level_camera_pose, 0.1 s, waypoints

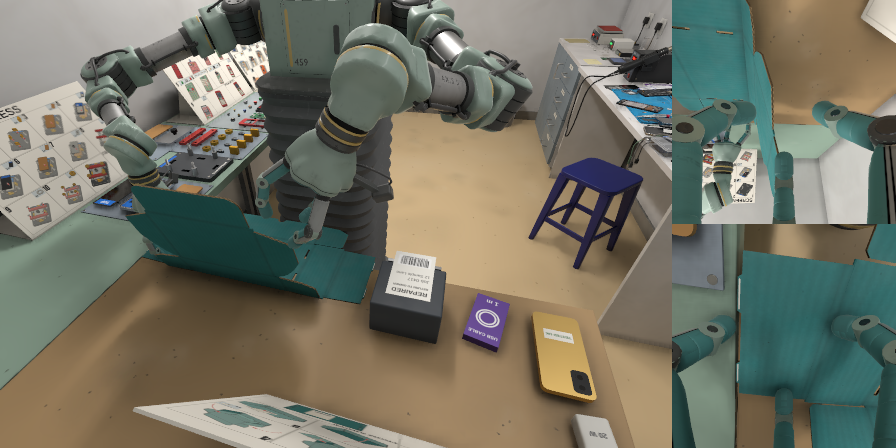R -422 539 670, 4 100 -3, 79 -5 -62, 88, tips 0 -52 147, 45 26 146, -45 26 147. L -81 316 423, -49 87 6, 28 22 -94, 54, tips 0 35 147, 30 -18 147, -30 -17 147. Base. Camera 555, -3 61 79, 100 4 0
R394635418504600497579495438088t500500500i500500500m500500500 L480579356451587506528522406054t500500500i500500500m500500500 B500500500

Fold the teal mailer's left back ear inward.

R395638418503600499579497438091t500500501i497503501m498506502 L484584356451587506528522406035t500490497i488507496m512507496
